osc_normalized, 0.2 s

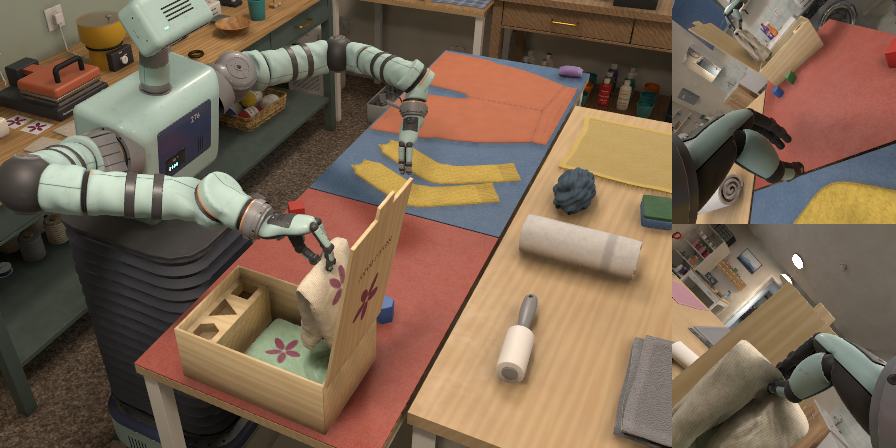R 633 -306 293, 60 6 -79, 79 8 61, 2, tips 12 25 105, 18 40 105, 4 40 106. L 520 275 122, 3 -8 -100, -34 94 -9, 31, tips 13 -18 104, 18 -61 105, 3 -61 105. Base. Camera 1076 -1083 1004, -39 71 -58, 89 46 -3

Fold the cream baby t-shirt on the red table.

[0.023, -0.022, -0.030, -0.003, -0.018, -0.001, 1.00, 0.000, 0.000, 0.000, 0.000, 0.000, 0.000, 0.000, 0.000, 0.000, 0.000, 0.000, 0.000, 0.000, 0.000, 0.000, 0.24, 0.000, 0.000, 0.000, 0.000, 0.000, 0.000, 0.000, 0.000, 0.000, 0.000, 0.000, 0.000]
